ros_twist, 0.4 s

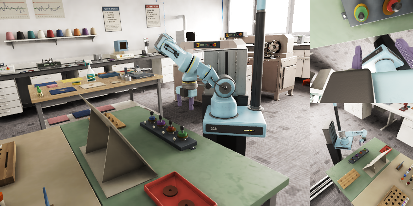R 404 -135 169, 0 0 -100, -64 -77 0, 72. Base. Camera 1317 25 481, -90 -32 -29, -31 95 -8

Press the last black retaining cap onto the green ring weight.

finished: true
